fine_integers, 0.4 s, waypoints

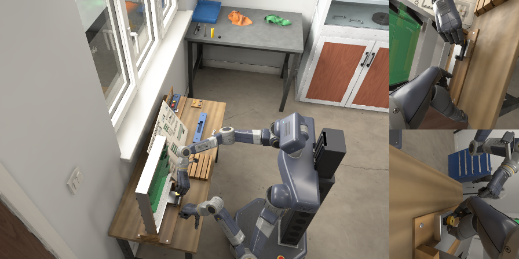R 594 121 62, 43 38 -82, -67 74 0, 10, tips 15 29 124, 16 65 125, 6 43 73, -10 40 65, -21 39 59. L 502 287 96, 21 35 -91, -86 51 0, 71, tips 15 12 123, 15 -104 124, 6 -44 74, -10 -40 66, -21 -39 60. Base. Camera 309 996 1617, 14 -65 -74, -98 -20 -1
59414,12132,6223,-9176,23865,2826,1036,1517,2861,12409,1573,6486,12524,629,4309,7252,-1008,4049,6492,-2146,3949,5870,50152,28748,9559,-13737,23973,2879,7087,1463,1205,12253,1498,-10395,12427,570,-4369,7412,-981,-3990,6572,-2148,-3947,5965,0,0,0

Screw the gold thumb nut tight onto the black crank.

59421,12195,6195,-5683,24741,1783,0,1705,4887,11741,1863,4416,11755,632,4318,6835,-1006,4047,6034,-2052,4051,5541,50164,28769,9545,-13739,23975,2878,7059,1467,1215,12250,1500,-10566,12358,568,-4370,7422,-984,-3982,6569,-2130,-3949,5973,-4,5,1
